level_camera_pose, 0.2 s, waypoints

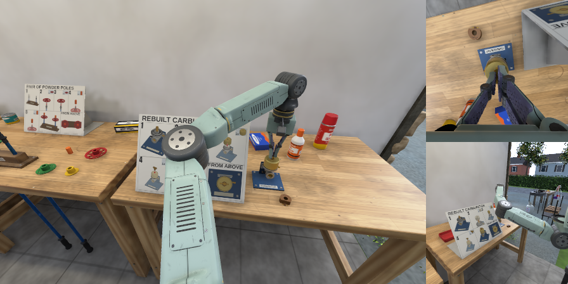R 228 365 510, 0 100 0, -95 0 32, 3. Base. Head 4 32. Camera 513, 0 53 85, 100 0 0
R557591378500600500405500532003 B500500500 E500500

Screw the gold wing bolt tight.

R557591377500600500405500532016
